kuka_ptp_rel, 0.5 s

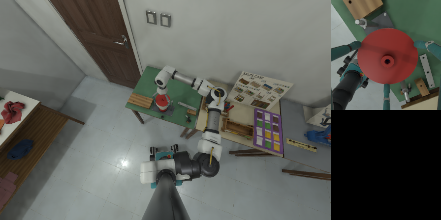R joints 98 27 -93 84 -86 88 -39, 569 -25 202, 1 3 -100, 10 -99 -2, 127, tips 0 -66 200, 61 38 200, -61 38 200. Torso joints 318. Base. Camera 90 -11 1079, 39 -3 -92, -9 -100 0

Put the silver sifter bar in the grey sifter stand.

GRIP(174.9)
SET_thumb({thumb_x 0.0, thumb_y -39.7, thumb_z -2.4})
SET_index({index_x 44.2, index_y 20.8, index_z -2.8})
SET_middle({middle_x -45.1, middle_y 21.5, middle_z -2.7})
